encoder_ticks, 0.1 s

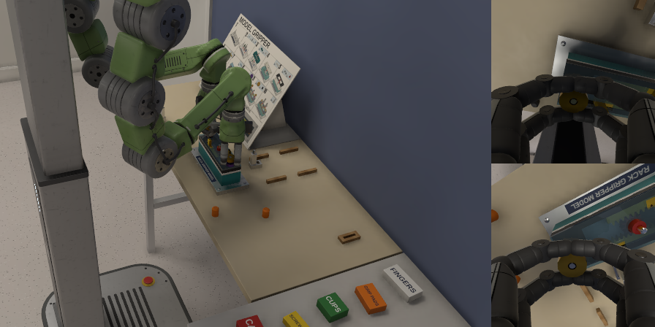R joints -27 -22 25 105 128 137 90, 336 -68 84, 0 0 -100, 42 91 0, 0, tips 19 -6 129, 18 4 129, -18 5 129, -18 -6 129. L joints -24 -26 32 101 129 136 -105, 336 81 86, 0 0 -100, 21 -98 0, 0, tips 18 6 129, 18 -5 129, -18 -5 130, -18 6 130. Torso joints 813. Base. Camera -235 -1213 1050, 38 70 -60, 90 -42 8
1744,1801,2330,3237,3507,3607,3068,0,19,-6,129,18,4,129,-18,5,129,-18,-6,129,1770,1749,2411,3196,3518,3594,859,0,18,6,129,18,-5,129,-18,-5,130,-18,6,130,813,0,0,2048

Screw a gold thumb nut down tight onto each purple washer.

1747,1814,2312,3245,3499,3621,3402,0,19,-1,125,18,-5,123,-18,-6,123,-18,5,123,1768,1735,2426,3191,3528,3577,514,0,18,0,126,18,5,123,-18,6,123,-18,-6,122,813,0,0,2048
